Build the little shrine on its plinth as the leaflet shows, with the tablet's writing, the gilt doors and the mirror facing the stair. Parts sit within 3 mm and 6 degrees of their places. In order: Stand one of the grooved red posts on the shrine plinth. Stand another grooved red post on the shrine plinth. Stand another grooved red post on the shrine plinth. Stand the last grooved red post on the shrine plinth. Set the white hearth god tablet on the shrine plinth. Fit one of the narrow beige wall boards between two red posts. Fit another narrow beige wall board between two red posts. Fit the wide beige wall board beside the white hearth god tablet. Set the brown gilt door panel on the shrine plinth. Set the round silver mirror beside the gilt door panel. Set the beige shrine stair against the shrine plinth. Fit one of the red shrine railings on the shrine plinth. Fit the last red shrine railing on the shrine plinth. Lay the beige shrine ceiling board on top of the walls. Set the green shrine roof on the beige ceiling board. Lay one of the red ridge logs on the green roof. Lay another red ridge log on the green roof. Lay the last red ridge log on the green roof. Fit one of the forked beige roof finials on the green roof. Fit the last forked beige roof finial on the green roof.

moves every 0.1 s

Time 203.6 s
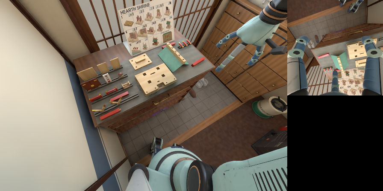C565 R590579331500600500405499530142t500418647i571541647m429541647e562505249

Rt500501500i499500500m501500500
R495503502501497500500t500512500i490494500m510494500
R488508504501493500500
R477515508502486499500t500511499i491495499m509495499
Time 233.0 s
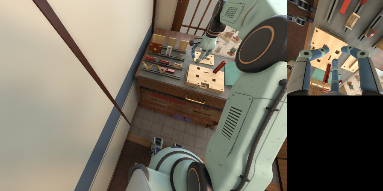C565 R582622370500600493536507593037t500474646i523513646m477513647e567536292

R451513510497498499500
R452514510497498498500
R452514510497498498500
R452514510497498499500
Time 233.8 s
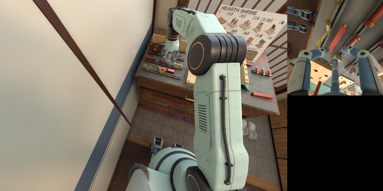C565 R541635378507599484531513594037t500474646i523513646m477513647e547552304

R483515504499499499500
R493508502500499500500
hold
R500500500
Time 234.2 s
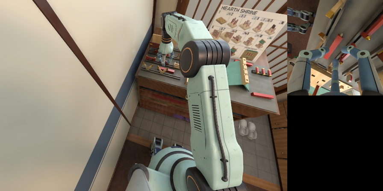C565 R537640379507598483530514594037t500474646i523513646m477513647e544556306

hold
R500500500
hold
hold
R500502499t500502500i498499500m504498499
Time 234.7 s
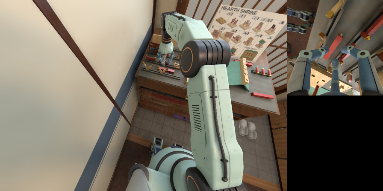C565 R537639379507598484530514594037t500474646i523513646m477513647e544556306

R499504499500500501500t500505499i493496498m508495497
R499508499t500502500i498499500m503498499
R500513498t500499501i501501501m498501501
R501517498
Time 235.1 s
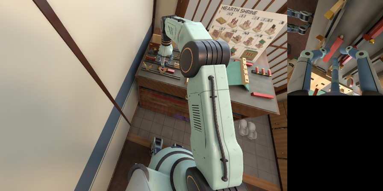C565 R536644378506598484530514594031t500476647i521512646m480511646e544557306

R501519499t500498500
R500517499m498501500
R500514499
R500510499
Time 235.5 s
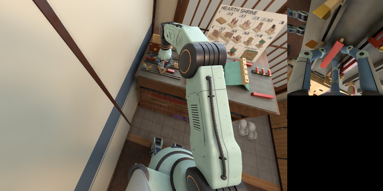C565 R537651378506598483530514594035t500474646i522513647m478513647e544559307

R500508500
hold
hold
hold
Rt500504500i496497500m504498500
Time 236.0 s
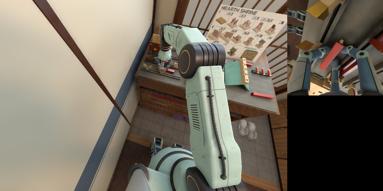C565 R537652378506598484530514594035t500474646i522513647m478513647e544560307

hold
Rt500504500i496497500m504498500
Rt500501500i497499499m502499499
Rt500506497i492495496m508495496
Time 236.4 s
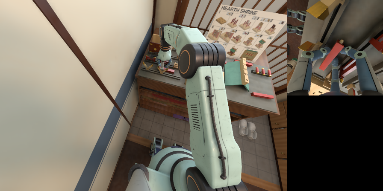C565 R537652378506598484530514594027t500477647i518511647m482511646e544560307

Rt500511495i486492492m513492493
Rt500512494i486491492m513491492
Rt500513495i490491494m510492495
Rt500514494i495490496m504492497
